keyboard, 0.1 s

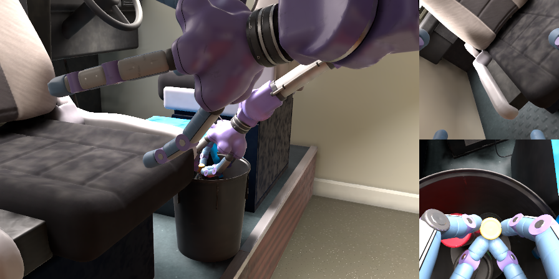R -12 470 1210, -55 80 24, 80 42 42, 19, tips 0 -26 179, 25 8 179, -2 12 172, -12 -1 172. L -96 83 535, -82 29 49, 52 2 85, 195, tips 0 110 179, 110 0 179, 0 -110 179, -110 0 179. Camera 713, 0 30 95, 100 -1 0

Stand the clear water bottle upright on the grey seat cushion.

R> a1 s1 q1 z3 thumb 0 -2 1 index 2 0 1 middle 0 2 1 ring -2 0 1
